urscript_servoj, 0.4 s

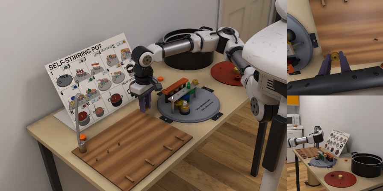R joints 32 102 -83 111 103 -91 69, 651 195 94, 0 1 -100, -21 98 0, 23. Torso joints 540. Base. Camera -193 831 835, 67 -50 -54, -63 -78 -6
servoj([0.5552, 1.7759, -1.4547, 1.9444, 1.8023, -1.5960, 1.1964])
rq_move(201)
set_torso([0.540])
set_base([0.000, 0.000, 0.0000])

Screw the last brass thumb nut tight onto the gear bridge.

servoj([0.8027, 1.7501, -1.3408, 2.0699, 1.8368, -1.6792, 0.7759])
rq_move(221)
